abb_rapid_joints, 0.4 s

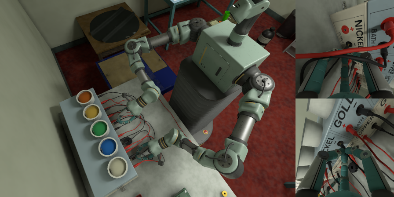R joints 79 22 -102 107 44 -99 -50, 630 -56 936, 87 0 -49, -49 0 -87, 2, tips 0 -8 145, 9 4 145, -9 4 146. L joints 81 33 -124 104 14 -70 -27, 629 151 844, 87 -14 -47, 49 24 84, 1, tips 0 7 145, 8 -4 145, -8 -4 146. Torso joints 367. Base. Camera 678 296 1788, -26 -40 -88, -86 51 2
T_ROB_R: MoveAbsJ [79.1,21.8,-101.9,107.3,44.2,-99.4,-50.2], vmax, fine, tool0;
T_ROB_R: g_MoveTo 2.2;
T_ROB_R: Set_thumb [0.0,-7.6,144.9];
T_ROB_R: Set_index [9.1,3.8,145.3];
T_ROB_R: Set_middle [-8.8,4.3,145.6];
T_ROB_L: MoveAbsJ [80.8,33.4,-123.7,104.3,13.8,-69.9,-26.7], vmax, fine, tool0;
T_ROB_L: g_MoveTo 1.0;
T_ROB_L: Set_thumb [0.0,7.1,145.5];
T_ROB_L: Set_index [8.5,-4.4,145.5];
T_ROB_L: Set_middle [-7.7,-4.3,145.6];
Set_torso [367.0];
Set_base [0.0,0.0,0.0];

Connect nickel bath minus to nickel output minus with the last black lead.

T_ROB_R: MoveAbsJ [79.6,21.3,-102.2,102.9,42.3,-94.1,-52.9], vmax, fine, tool0;
T_ROB_R: g_MoveTo 0.0;
T_ROB_R: Set_thumb [0.0,-6.9,144.6];
T_ROB_R: Set_index [4.7,2.2,143.2];
T_ROB_R: Set_middle [-4.0,2.6,143.4];
T_ROB_L: MoveAbsJ [81.2,32.0,-123.7,99.6,13.1,-65.6,-27.5], vmax, fine, tool0;
T_ROB_L: g_MoveTo 0.0;
T_ROB_L: Set_thumb [0.0,4.4,144.5];
T_ROB_L: Set_index [4.1,-2.5,143.2];
T_ROB_L: Set_middle [-3.8,-2.6,143.3];
Set_base [-0.3,0.0,0.0];
